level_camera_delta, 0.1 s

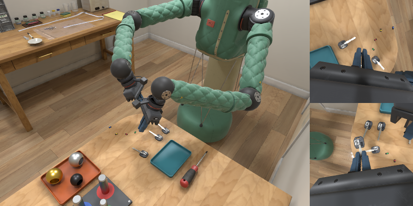R -33 638 726, 47 87 -14, -28 0 -96, 6. L -38 641 587, -38 92 -12, -30 0 96, 5. Camera 726, 2 65 76, 100 -3 0

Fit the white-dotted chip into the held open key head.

R500500500500500500494 L518488533501530504495
